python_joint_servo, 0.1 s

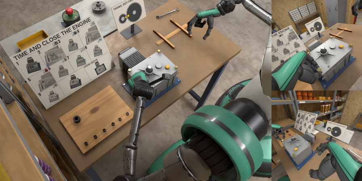R joints 9 56 -5 104 95 -70 -1, 427 -250 1107, -25 52 -82, 91 42 -1, 57, tips 15 11 124, 24 82 125, 6 83 126, -10 40 66, -22 39 59. L joints 13 49 -35 127 37 -61 43, 394 95 1035, -5 -29 -95, -97 26 -3, 2, tips 16 -35 124, 16 -58 125, 7 -45 63, -10 -43 55, -22 -42 51. Torso joints 436. Base. Camera 5 471 1926, 39 -32 -87, -63 -78 0
right.servo_j([0.160, 0.973, -0.081, 1.808, 1.653, -1.219, -0.017])
right.gripper.move(0.057)
right.move_thumb(0.015, 0.011, 0.124)
right.move_index(0.024, 0.082, 0.125)
right.move_middle(0.006, 0.083, 0.126)
right.move_ring(-0.010, 0.040, 0.066)
right.move_little(-0.022, 0.039, 0.059)
left.servo_j([0.235, 0.852, -0.614, 2.215, 0.644, -1.062, 0.751])
left.gripper.move(0.002)
left.move_thumb(0.016, -0.035, 0.124)
left.move_index(0.016, -0.058, 0.125)
left.move_middle(0.007, -0.045, 0.063)
left.move_ring(-0.010, -0.043, 0.055)
left.move_little(-0.022, -0.042, 0.051)
torso.move(0.436)
base.move(0.000, 0.000, 0.000)

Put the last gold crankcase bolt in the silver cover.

right.move_thumb(0.015, 0.011, 0.125)
right.move_ring(-0.010, 0.040, 0.065)
right.move_little(-0.021, 0.040, 0.059)
left.servo_j([0.232, 0.849, -0.617, 2.213, 0.638, -1.059, 0.752])
left.gripper.move(0.000)
left.move_thumb(0.017, -0.044, 0.121)
left.move_index(0.017, -0.049, 0.122)
